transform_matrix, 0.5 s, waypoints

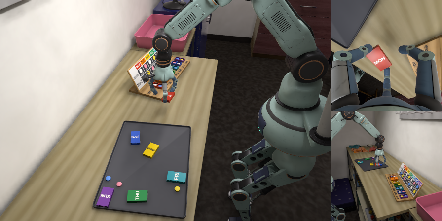R 506 53 102, -2 0 -100, 33 -94 -1, 70, tips 0 -44 146, 33 19 145, -39 23 146. Base. Camera 305 907 741, 17 -75 -64, -98 -22 0
matrix: 0.944 0.329 -0.015 0.506 0.329 -0.944 0.004 0.053 -0.013 -0.009 -1.000 0.102; gripper: 0.070; thumb: 0.000 -0.044 0.146; index: 0.033 0.019 0.145; middle: -0.039 0.023 0.146
base: 0.000 0.000 0.000

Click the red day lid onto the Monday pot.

matrix: 0.999 -0.038 -0.016 0.523 -0.039 -0.999 -0.028 0.008 -0.015 0.028 -0.999 0.101; gripper: 0.056; thumb: 0.000 -0.040 0.145; middle: -0.034 0.018 0.146
